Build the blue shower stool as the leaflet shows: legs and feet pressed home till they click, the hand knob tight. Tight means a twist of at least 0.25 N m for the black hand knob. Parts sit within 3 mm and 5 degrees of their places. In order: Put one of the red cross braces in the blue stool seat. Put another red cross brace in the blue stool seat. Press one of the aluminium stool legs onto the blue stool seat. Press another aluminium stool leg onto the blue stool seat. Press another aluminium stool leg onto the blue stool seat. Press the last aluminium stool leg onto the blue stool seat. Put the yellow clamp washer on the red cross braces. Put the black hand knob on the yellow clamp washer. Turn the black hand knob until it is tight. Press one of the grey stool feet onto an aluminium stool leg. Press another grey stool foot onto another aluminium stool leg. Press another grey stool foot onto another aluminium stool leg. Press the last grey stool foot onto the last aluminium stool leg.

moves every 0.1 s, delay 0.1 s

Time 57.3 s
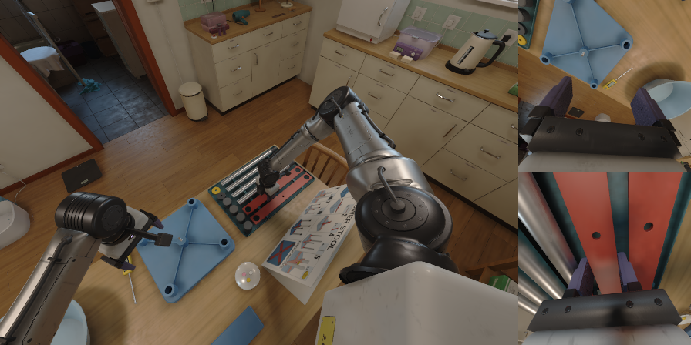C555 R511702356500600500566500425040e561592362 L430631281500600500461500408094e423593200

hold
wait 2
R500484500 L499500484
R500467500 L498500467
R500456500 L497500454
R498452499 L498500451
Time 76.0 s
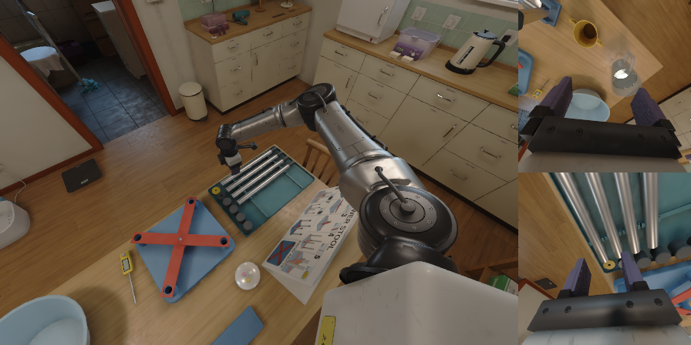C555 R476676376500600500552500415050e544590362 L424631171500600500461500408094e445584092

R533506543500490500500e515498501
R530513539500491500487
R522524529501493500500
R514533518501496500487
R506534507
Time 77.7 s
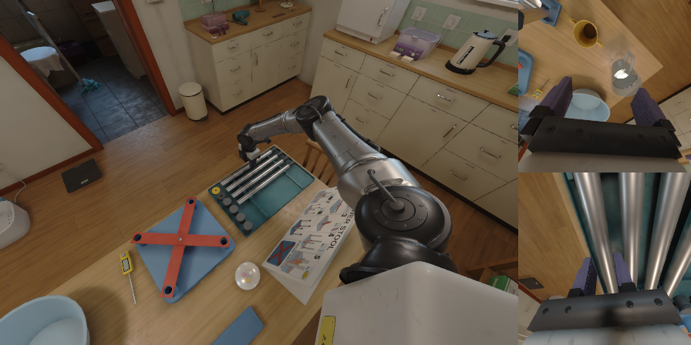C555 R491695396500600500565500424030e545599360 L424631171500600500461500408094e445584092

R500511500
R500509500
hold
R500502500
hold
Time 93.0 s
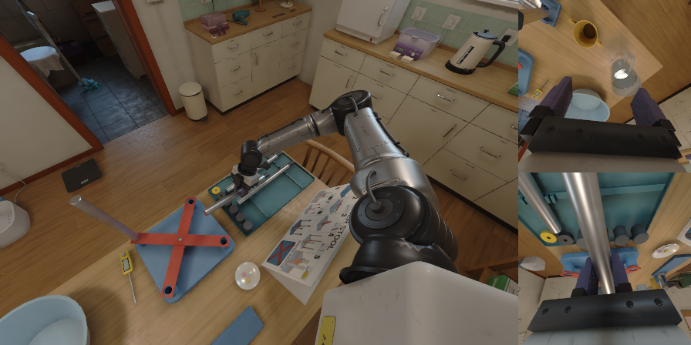C555 R482670338473591469576500435024e568594360 L424631171500600500461500408094e445584092

R475473453488495510500
R474473454487495510500
R475473454487494509500
R475472455487494509500
R474472455486495510500
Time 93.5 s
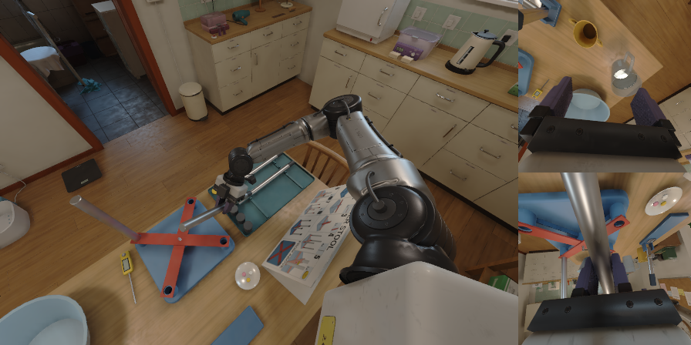C555 R470658316463578449581500442024e563596360 L424631171500600500461500408094e445584092

R473473455485495510500
R473474455485494510500e475518495
R473476455485494509500e472521493
R472479457484494509500e471525490
R472483458483494509500e470530486
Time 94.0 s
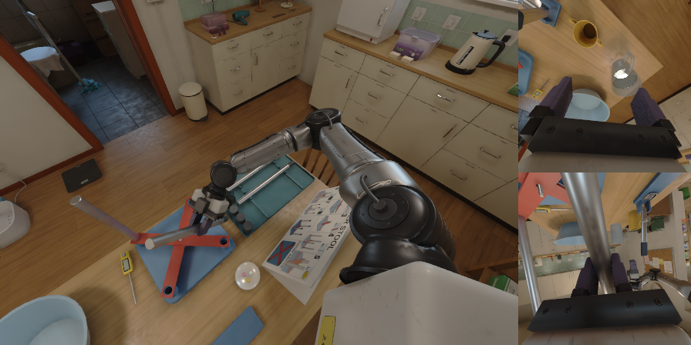C555 R456644292458554427587500450024e551605358 L424631171500600500461500408094e445584092

R471486460483494509500
R471488461484494508500
R470489462484494508500
R469491463483494508500
R469493464483495507500e467535464
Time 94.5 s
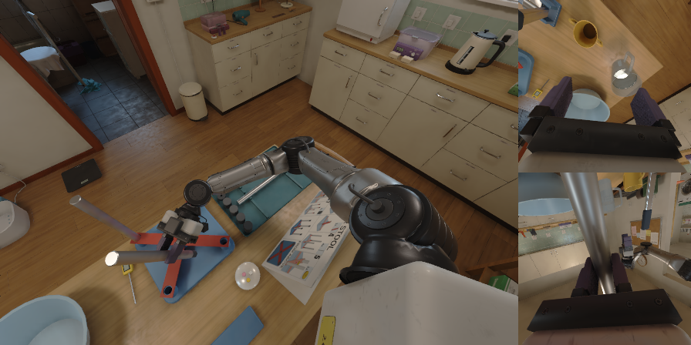C555 R440637272462523411592500461024e534623348 L424631171500600500461500408094e445584092

R470496467484495506500e468531462
R478503476488496504500e477524468
R487509486493498502500
R495508494497500501500
hold
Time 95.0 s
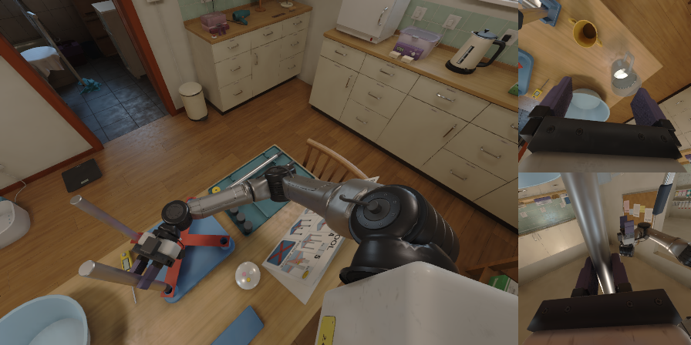C555 R429638259467500405595500467024e521638331 L424631171500600500461500408094e445584092

hold
hold
hold
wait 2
R498507500
R497514499
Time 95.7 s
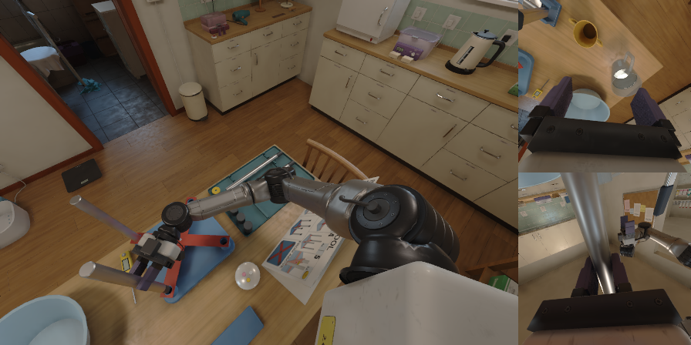C555 R428639259467500406594500467024e521639330 L424631171500600500461500408094e445584092

R498516498
R499513499
R500513500501500500500
R500515500
R500518500
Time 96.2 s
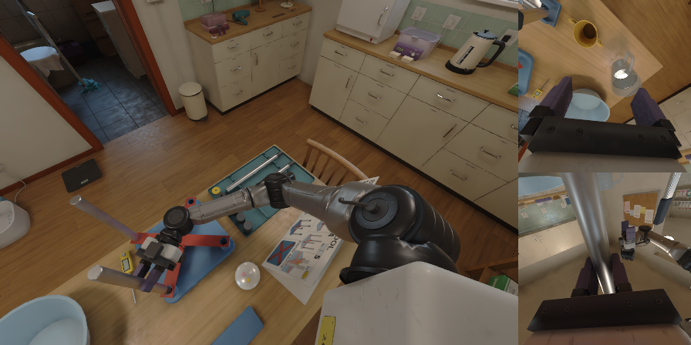C555 R428645258467500406594500467024e521641327 L424631171500600500461500408094e445584092

R500518500
R500517500e500504495
R500515500e499503496
R499512500e499502496
R500512500
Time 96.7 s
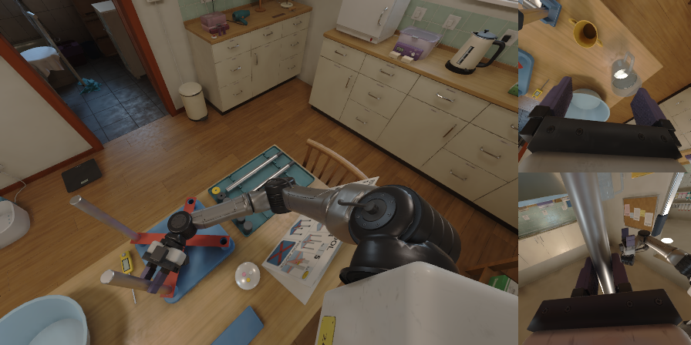C555 R428654258467500406594500467024e521644324 L424631171500600500461500408094e445584092

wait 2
R501511500
hold
R501510500
R501505500
R501499500
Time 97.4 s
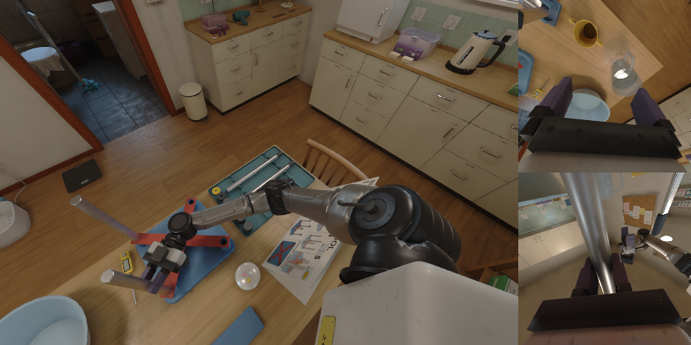C555 R427655258468499405595500468024e521645323 L424631171500600500461500408094e445584092

R501498500
hold
R499498500
hold
R499498500501500500520
R500499500
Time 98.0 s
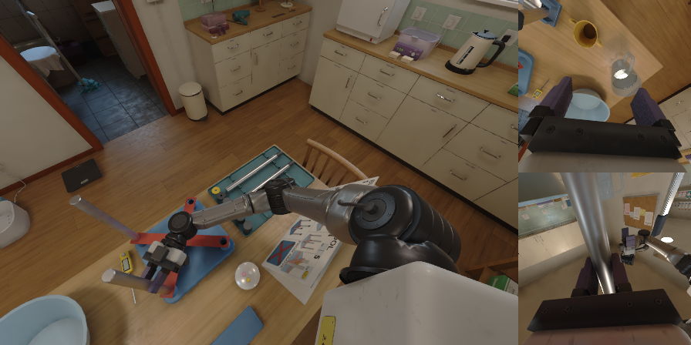C555 R428654258467500406594500467024e521644323 L424631171500600500461500408094e445584092

R500500500
R500501501
hold
hold
hold
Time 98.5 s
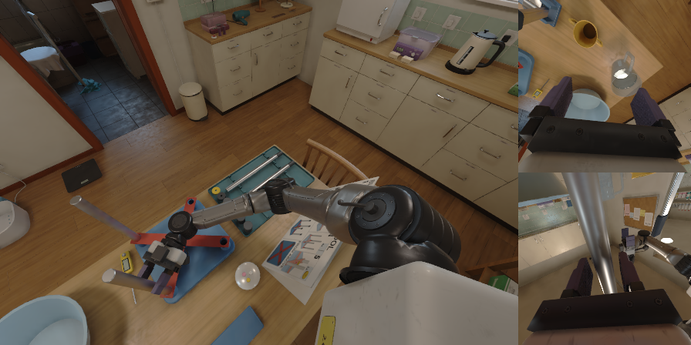C555 R428655259467500406594500467044e521644323 L424631171500600500461500408094e445584092

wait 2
R506500516
R512501533501500499500
R519504547505501496500e523486528
R523507550509503494500e526479534
R525509550512504492500e529474536
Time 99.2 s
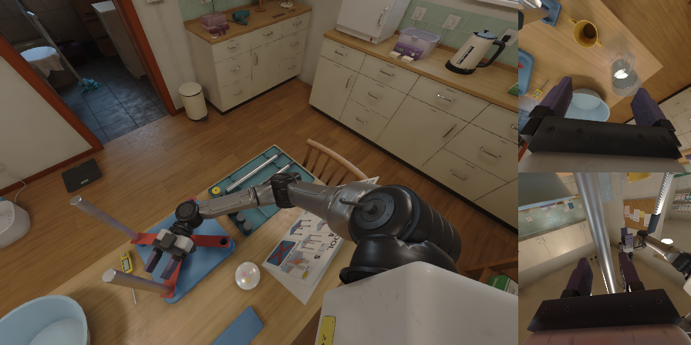C555 R432655270466504406594499466044e527641330 L424631171500600500461500408094e445584092

R526512549514504490500e529472534
R526513549516505489500e528470532
R526512549516505489500e527468529
R527512550516505489500
R527512550516505489500
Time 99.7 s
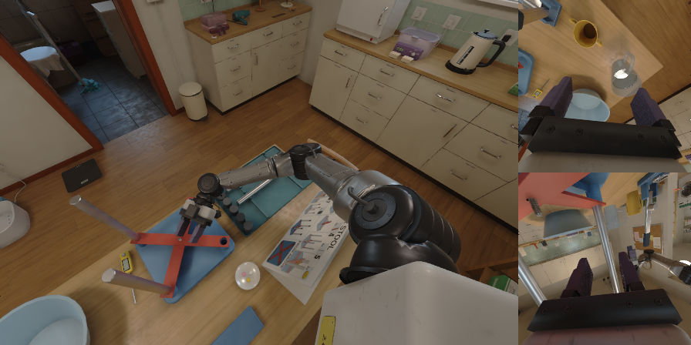C555 R446661296462534414590493457044e542626347 L424630171500600500461500408094e445584092

R528512549516505489500
R528512550516505489500
R528512550516504489500e517470514
R527512550517504489500e515471512
R527511551517505489500
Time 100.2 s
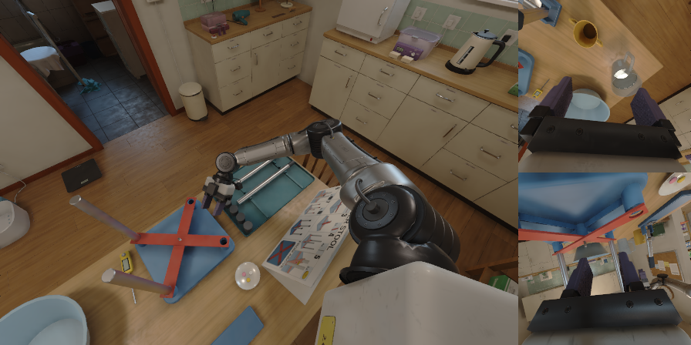C555 R461667322465564431584489447044e554611356 L424631171500600500461500408094e445584092

R528511551516505489500
R529511551516505489500
R528511550516505489500
R528511551516505489500
R529511551517505489500
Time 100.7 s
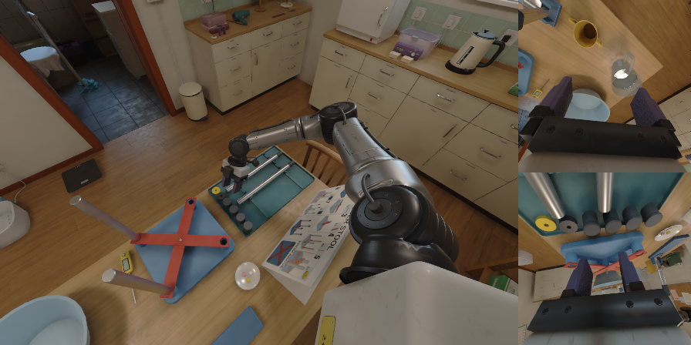C555 R475673349475586456576490436044e562601359 L424631171500600500461500408094e445584092

R529510551517505489500
R529510550516505489500
R528510551516505489500
R528513549516505489492
R522522539513504492500
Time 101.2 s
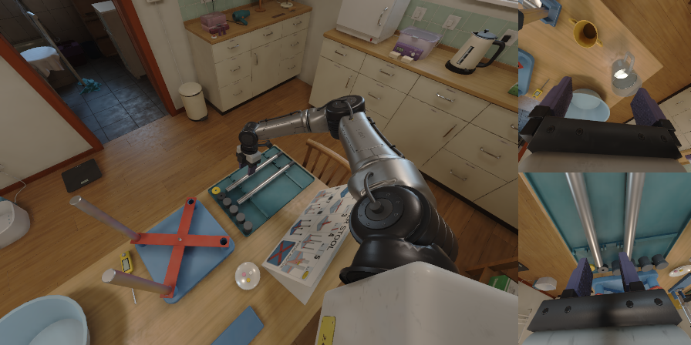C555 R491678376491599485569496428044e565597360 L424631171500600500461500408094e445584092

R516531528509503494486
R508533514505501497500e487513498
R502529504e489513497
R499517500501500500500
R500507499
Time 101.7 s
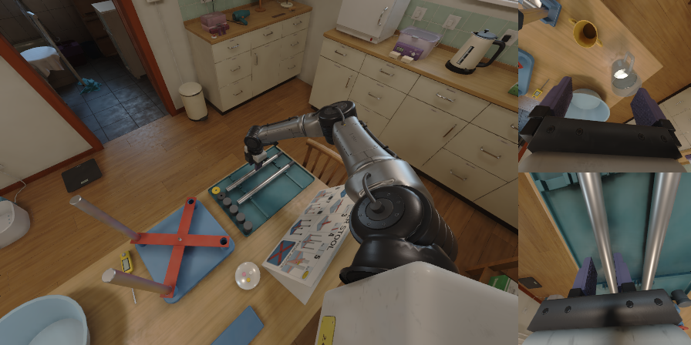C555 R498692389500600500565500424030e561602359 L424631171500600500461500408094e445584092

hold
hold
hold
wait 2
R501507499
R502514499
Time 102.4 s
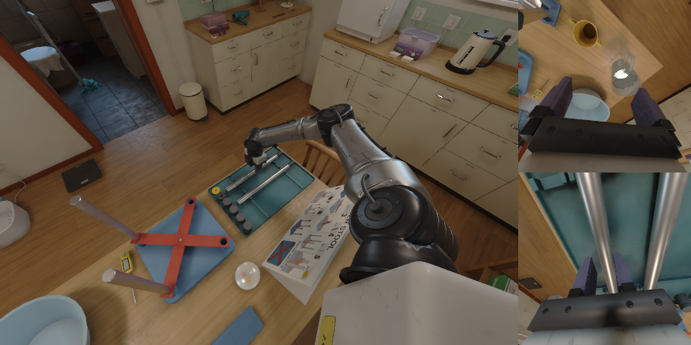C555 R498694389500600500565500424030e560603359 L424631171500600500461500408094e445584092

R501516499
R500513499
R500510500
R500509500
R500506500
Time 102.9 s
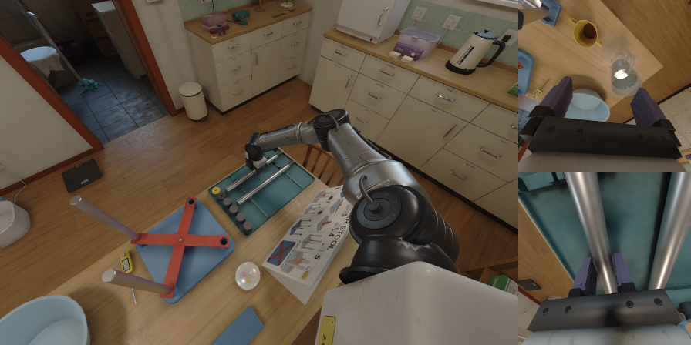C555 R499701388500600500565500424030e558607357 L424631171500600500461500408094e445584092

hold
hold
R500500500500500500484
R500500500
hold
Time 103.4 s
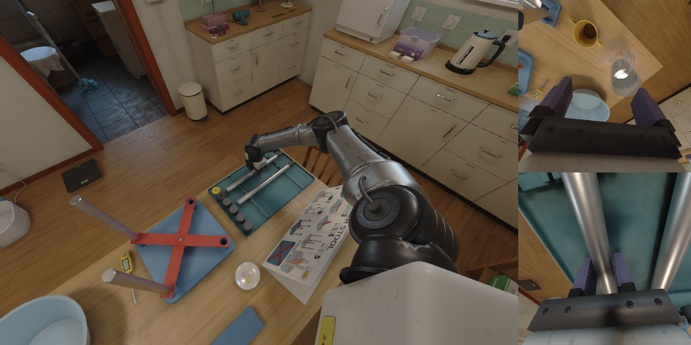C555 R499702388500600500565500424029e557608357 L424631171500600500461500408094e445584092

hold
hold
hold
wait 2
R497485498499500501500
R492470494498500503500
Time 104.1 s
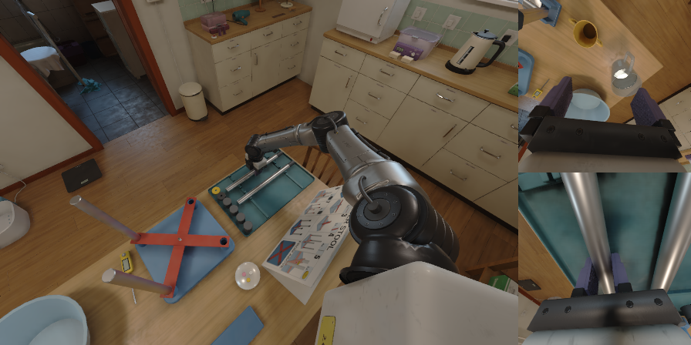C555 R499702388500600500565500424024e557608357 L424631171500600500461500408094e445584092

R481462487494500507500
R470463478490500510500
R464464472489500512500
R462464471488500514500
R463464472487500514500
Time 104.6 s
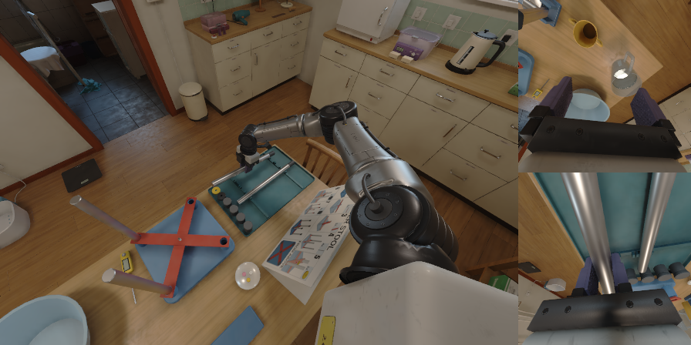C555 R485683378484598487565500424024e561601359 L424631171500600500461500408094e445584092

R464463473487500514500
R465463474488499515500e497495502
R466464476488500515500
R468465477487500515500
R469467477487500515500
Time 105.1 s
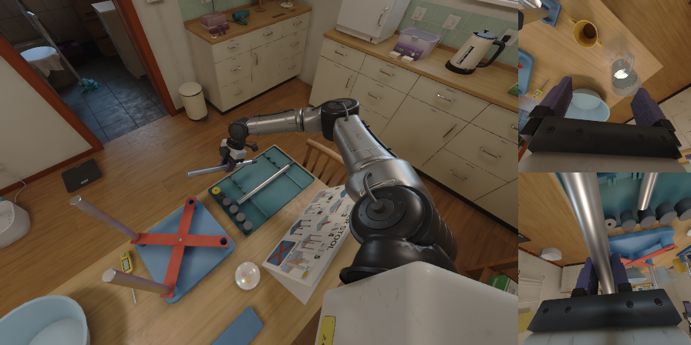C555 R467664365460585466565500424024e561598360 L424631171500600500461500408094e445584092

R470468478487500515500
R471469480487500515500
R473471481487500515500
R474473482487500514500
R475477482488500514500
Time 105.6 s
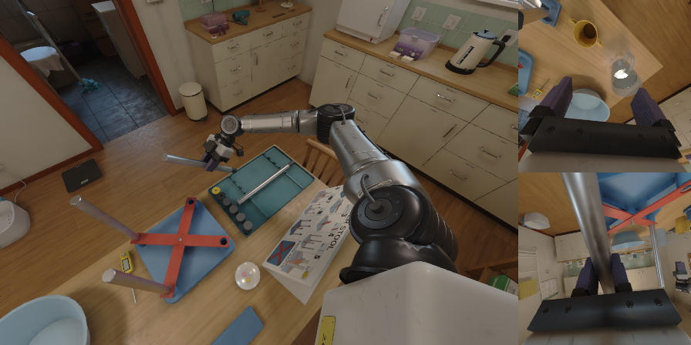C555 R452648354440561449565500424024e558602359 L424631171500600500461500408094e445584092

R475481483488500515500
R476485484487500515500e488518493
R477487484487500515500
R478488485488500514500
R479490486488500514500
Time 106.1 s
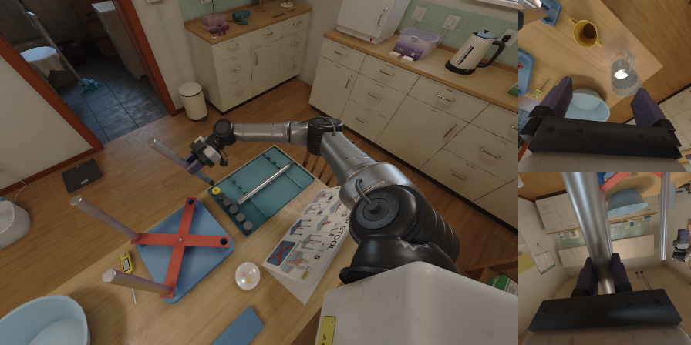C555 R439639345428531438565500424024e552611356 L424631171500600500461500408094e445584092

R479492486487500514500
R481495487488500514500e482537478
R486503490491500510500e485535477
R492510494495501506500e489527480
R496508498498501503500e494514488
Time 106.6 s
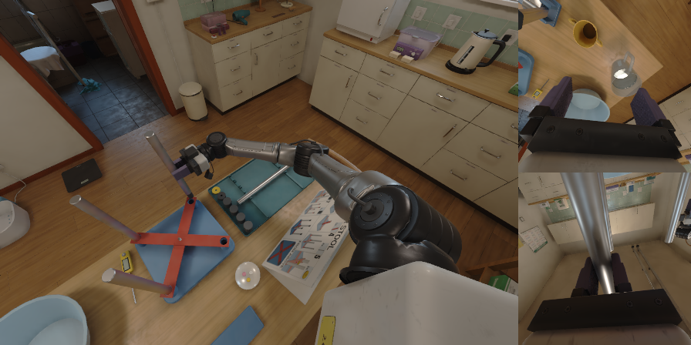C555 R430637339424502435565500424024e544627347 L424630170500600500461500408094e445584092

R499503500499500501500
R500500501
hold
hold
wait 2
R500507499
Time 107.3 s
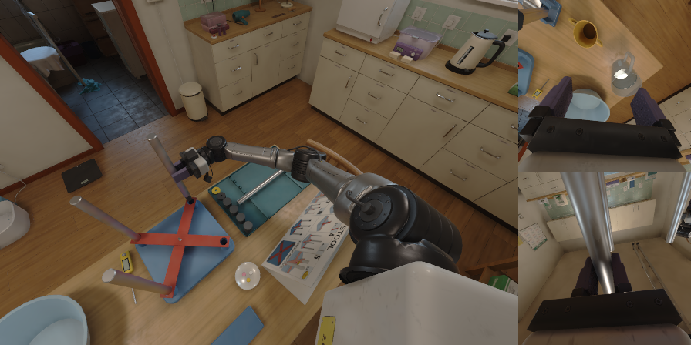C555 R430639339424500435565500424024e542631343 L424631171500600500461500408094e445584092

R500514498501500499500
R500515498
R500511500
R501506501
R502502501
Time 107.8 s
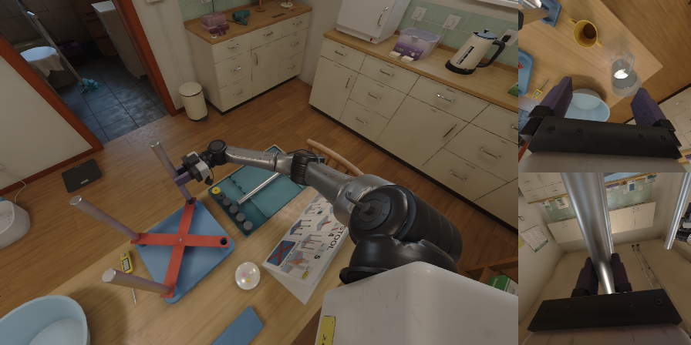C555 R430644338424501435565500424024e541633342 L424631171500600500461500408094e445584092

R502500501
hold
R499499500
R498499499
R498500499
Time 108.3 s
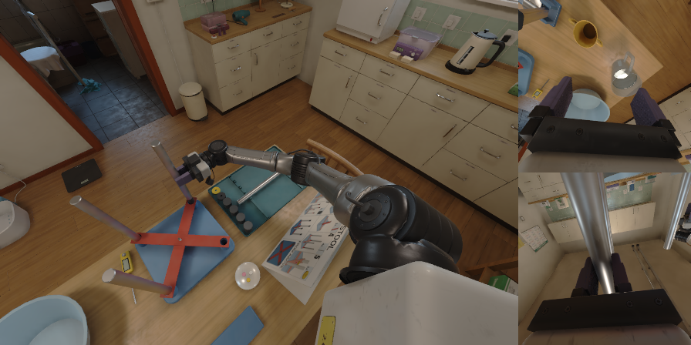C555 R430645338424501435565500424024e542633342 L424631171500600500461500408094e445584092

hold
hold
hold
R500507500
R500514500
R500520500
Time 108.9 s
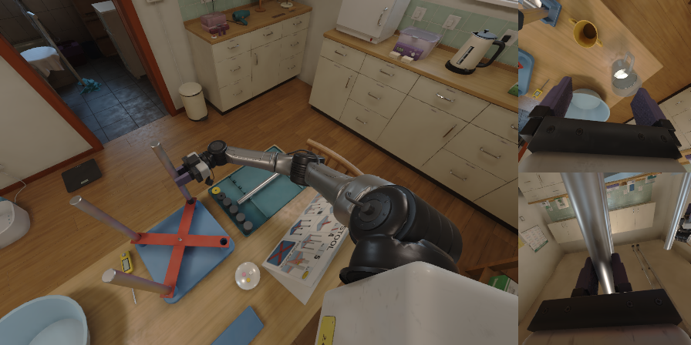C555 R430646338424501435565500424024e541634340 L424631171500600500461500408094e445584092

R500518500
R500517500
R500515500
R500512500
R500511500
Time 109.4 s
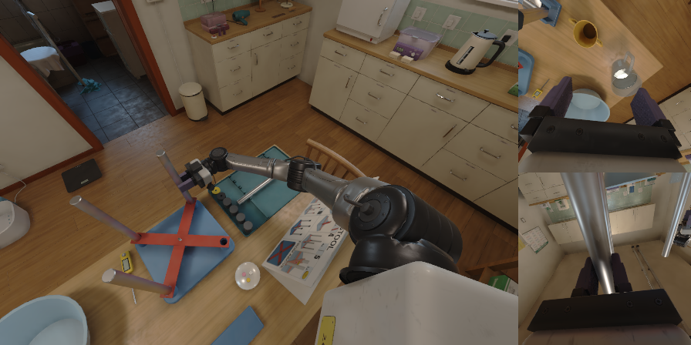C555 R430654338424501435565500424024e539637338 L424631171500600500461500408094e445584092

R501512499
Re499501500
hold
hold
R501505499
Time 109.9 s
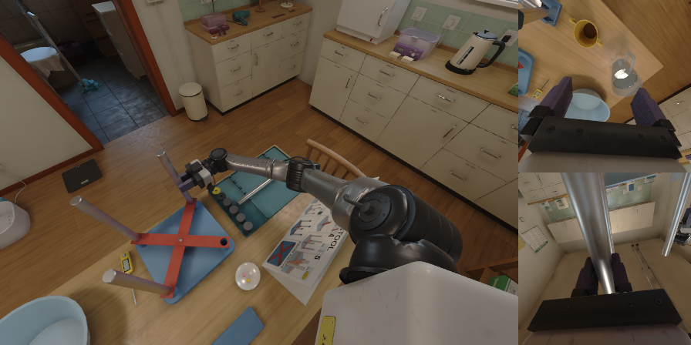C555 R429655338425499434566500425024e538637338 L424631171500600500461500408094e445584092

R501500499
R501498499
hold
hold
hold
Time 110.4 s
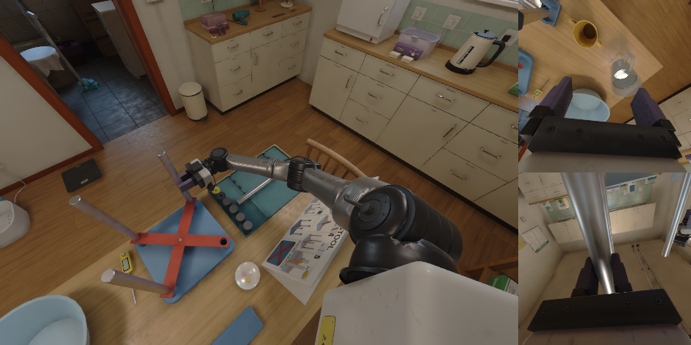C555 R430654338424500435565500424024e539637338 L424630171500600500461500408094e445584092

R500499500500500499520
hold
hold
hold
hold
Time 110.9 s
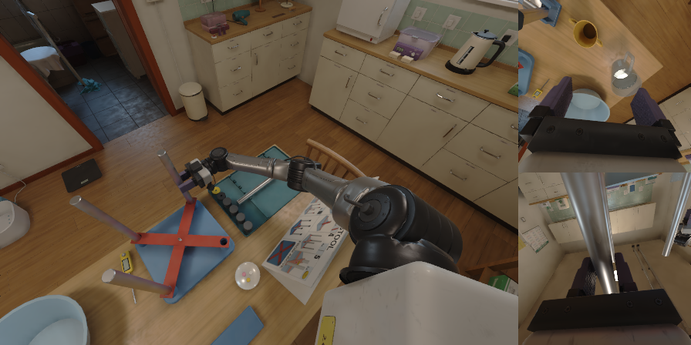C555 R430654338424500435565500424037e539637338 L424631171500600500461500408094e445584092

hold
hold
hold
R512500511
R525501521501500500500
R535504526504500496500e526494509
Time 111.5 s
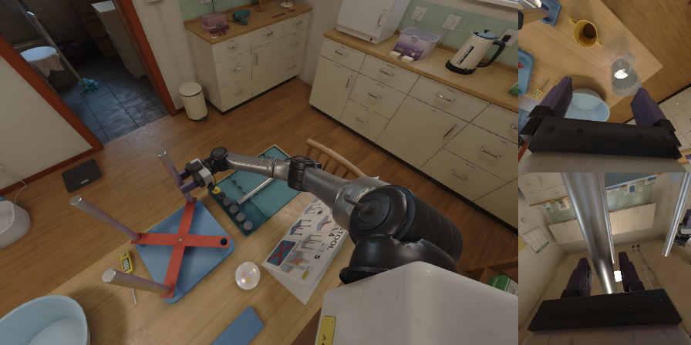C555 R431654339424501435565500424044e540636339 L424631170500600500461500408094e445584092

R537508522508500491500
R534510517511500488500
R531512513512500486500
R529512510512500486500
R530513509512499486500
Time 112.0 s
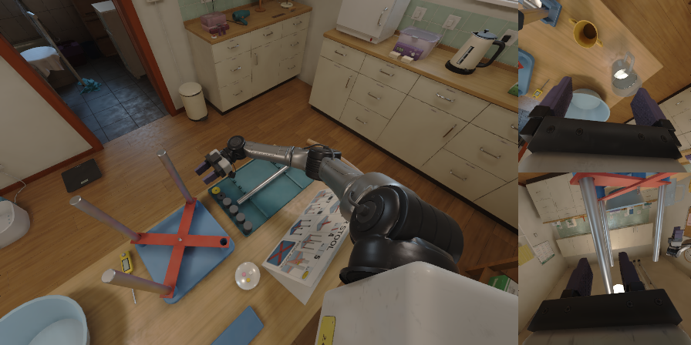C555 R449658350426522437565500424044e555629346 L424631171500600500461500408094e445584092

R530513510512499486500
R530512511513500485500
R530511511513500485500
R530512511512500485500
R530512511512500486500
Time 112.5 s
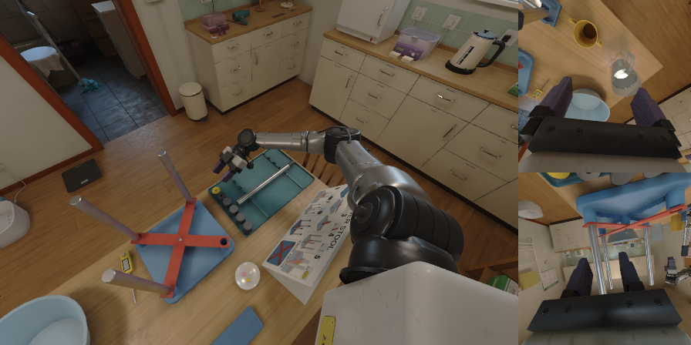C555 R465664355436554445565500424044e567615353 L424631171500600500461500408094e445584092

R531512511512500486500
R531512511513500485500
R531511511513500485500
R531510512512500486500
R531511512512500486500
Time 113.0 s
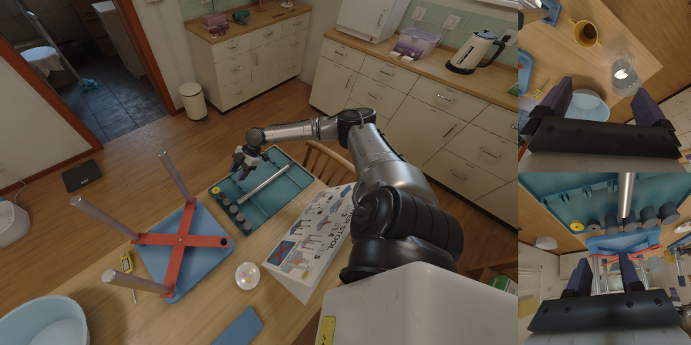C555 R481671361454580461565500424044e574602357 L424631171500600500461500408094e445584092

R531511512512499485500
R531510511512499485500
R531510511513500485500
R532510512513500485500
R531511512512500486500
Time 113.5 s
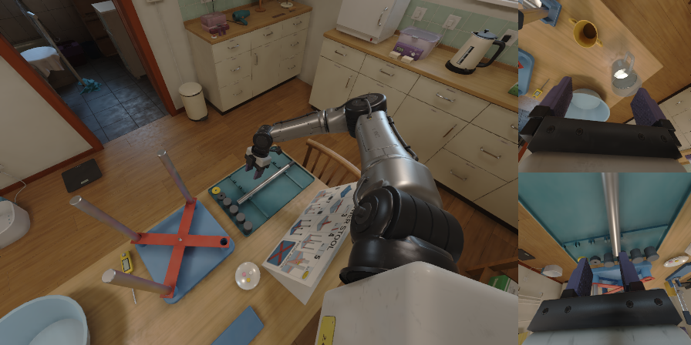C555 R497676367477595480565500424044e578593358 L424631171500600500461500408094e445584092

R530513512512500486492
R525523509510500489500
R517532506507500492486
R509534502
R503527501501500498500
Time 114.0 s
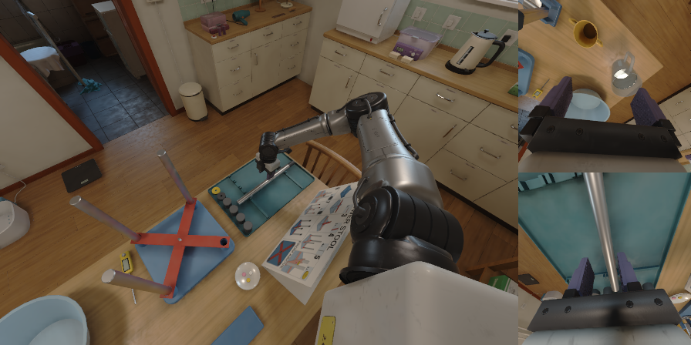C555 R511686372498600499565500424035e578595358 L424631171500600500461500408094e445584092

R501515501
R500505500501500500500
hold
hold
hold
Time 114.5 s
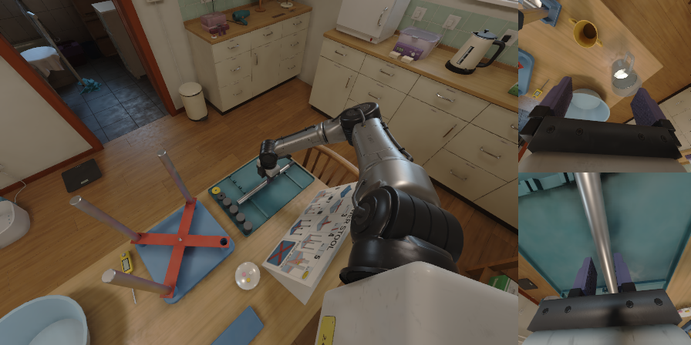C555 R512694373500600500565500424030e577600357 L424631171500600500461500408094e445584092

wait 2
R500507500
R501513500
R501516499
R501513500
R500511500
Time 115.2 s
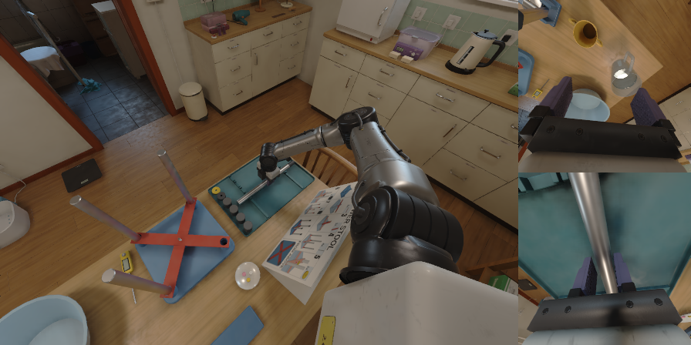C555 R512699372500600500565500424030e576603356 L424631171500600500461500408094e445584092

R500509500
R500506500
hold
hold
R500499500500500500484
Re498497502
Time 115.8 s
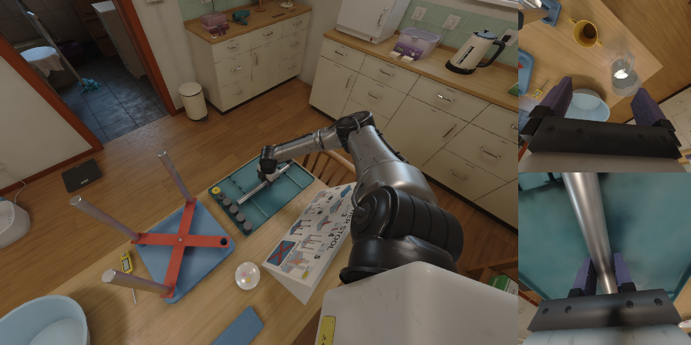C555 R512702372500600500565500424030e575606355 L424631171500600500461500408094e445584092

R500500500
hold
hold
hold
hold
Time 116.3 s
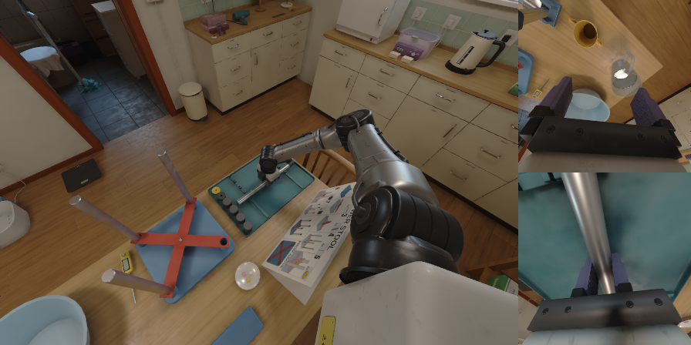C555 R512702372500600500565500424024e575605355 L424630171500600500461500408094e445584092

hold
R498484496499499501500
R495469489497499503500
R488461478494497507500
R482463464490495510500
R479464456488494512500
